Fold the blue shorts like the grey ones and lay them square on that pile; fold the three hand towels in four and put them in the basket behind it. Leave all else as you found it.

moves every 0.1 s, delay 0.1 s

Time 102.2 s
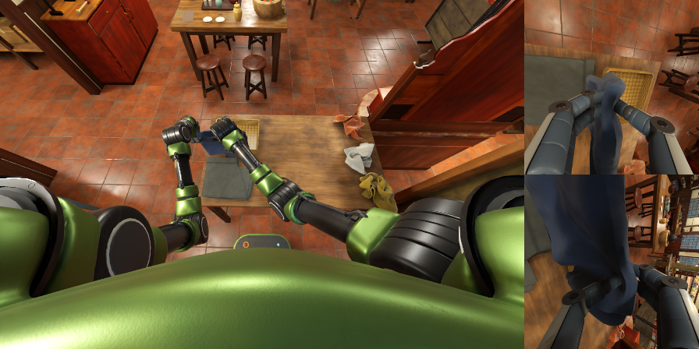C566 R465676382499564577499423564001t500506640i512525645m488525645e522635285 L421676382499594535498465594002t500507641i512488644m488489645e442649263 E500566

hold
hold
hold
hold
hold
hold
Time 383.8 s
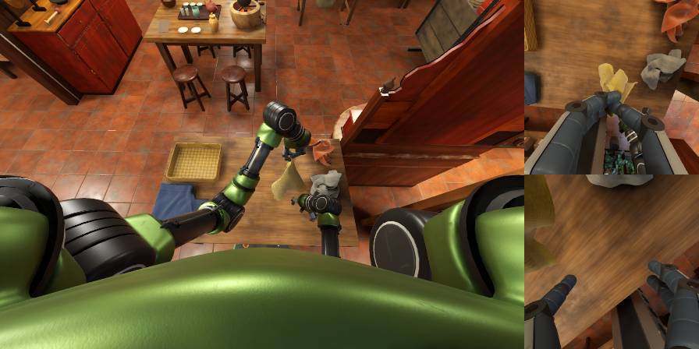C566 R552715296505600496577493436100t500441645i512558647m488558647e550641204 L530649336500600501600500501000t500501644i512504644m488493648e470642278 E500566

hold
hold
hold
hold
hold
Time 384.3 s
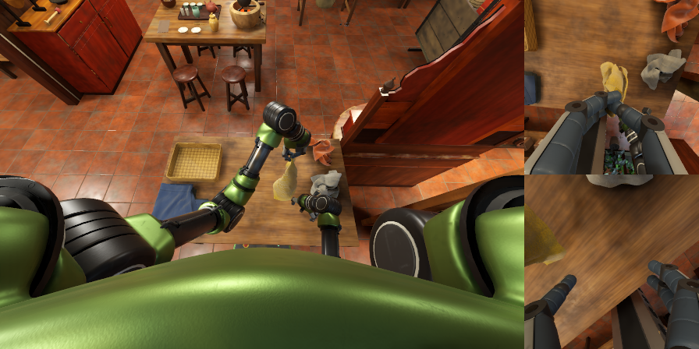C566 R552715296505600496577493436100t500441645i512558647m488558647e550641204 L530649336500600501600500501000t500501644i512504644m488493648e470642278 E500566

hold
hold
hold
hold
hold
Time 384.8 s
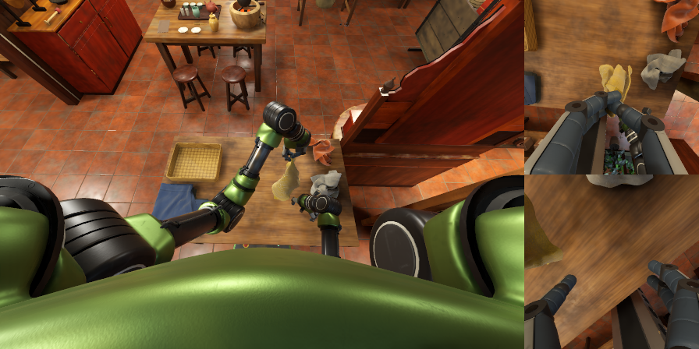C566 R552715296505600496577493436100t500441645i512558647m488558647e550641204 L530649336500600501600500501000t500501644i512504644m488493648e470642278 E500566

hold
hold
hold
hold
hold
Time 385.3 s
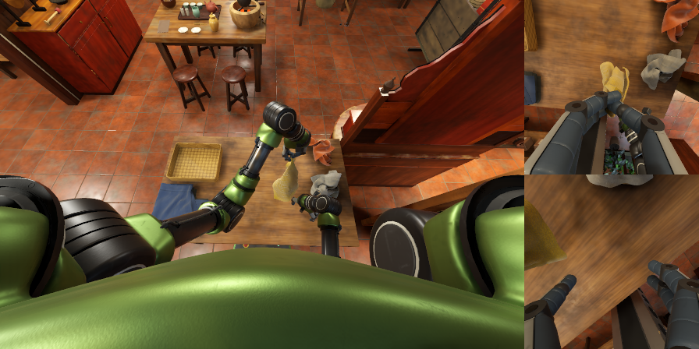C566 R552715296505600496577493436100t500441645i512558647m488558647e550641204 L530649336500600501600500501000t500501644i512504644m488493648e470642278 E500566

hold
hold
hold
hold
hold
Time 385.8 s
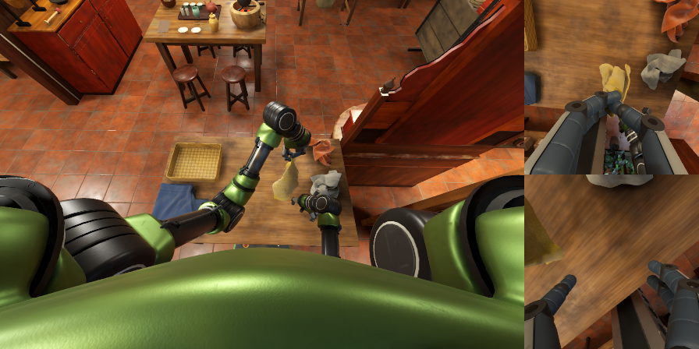C566 R552715296505600496577493436100t500441645i512558647m488558647e550641204 L530649336500600501600500501000t500501644i512504644m488493648e470642278 E500566

hold
hold
hold
hold
hold
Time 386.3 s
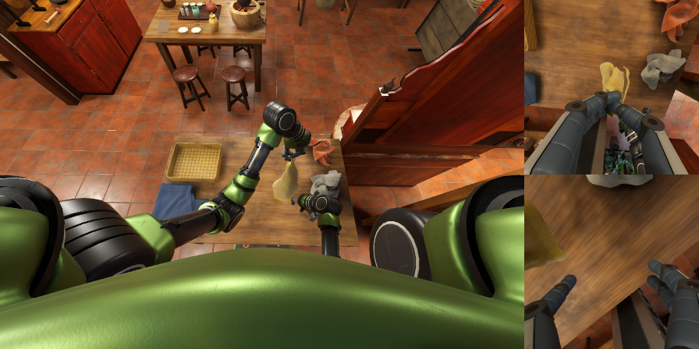C566 R552715296505600496577493436100t500441645i512558647m488558647e550641204 L530649336500600501600500501000t500501644i512504644m488493648e470642278 E500566

hold
hold
hold
hold
hold
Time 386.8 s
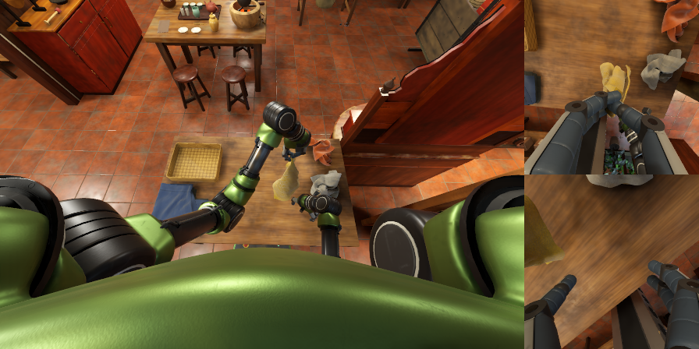C566 R552715296505600496577493436100t500441645i512558647m488558647e550641204 L530649336500600501600500501000t500501644i512504644m488493648e470642278 E500566

hold
hold
hold
hold
hold
